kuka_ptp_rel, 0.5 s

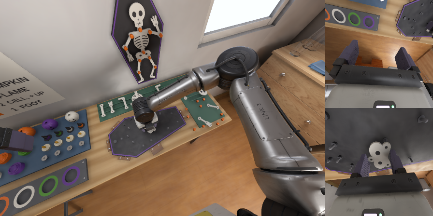R joints 98 17 -114 109 90 -68 85, 432 -17 50, 0 -1 -100, 10 -99 1, 52. L joints 112 68 -82 124 113 -108 65, 372 319 320, 0 0 -100, 9 -100 0, 94. Torso joints 232. Camera 222 -21 584, 46 -16 -87, -32 -95 0

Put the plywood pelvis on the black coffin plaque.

R: PTP_REL {A1 -0.89, A2 -0.09, A3 -0.53, A4 -0.25, A5 -1.03, A6 0.50, A7 0.19}
R: GRIP(42.1)
